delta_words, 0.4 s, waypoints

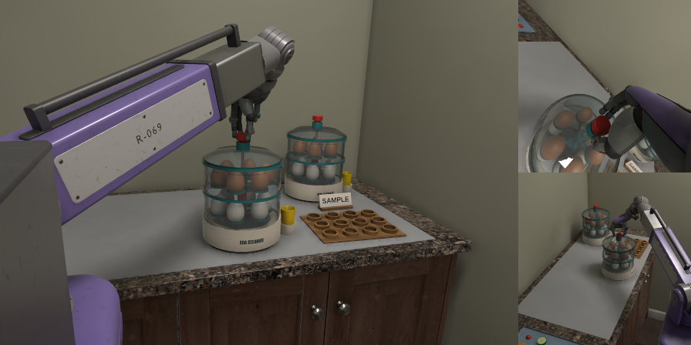R -36 170 936, 0 100 0, -47 0 88, 38, tips 15 21 122, 24 74 123, 7 74 123, -9 31 78, -18 32 70. Base. Camera 440, 1 27 96, 100 -3 0

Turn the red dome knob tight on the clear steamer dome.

R right 0 cw 2 close 9t500505500i500496500m500495500r500500499l500500501 B500500500
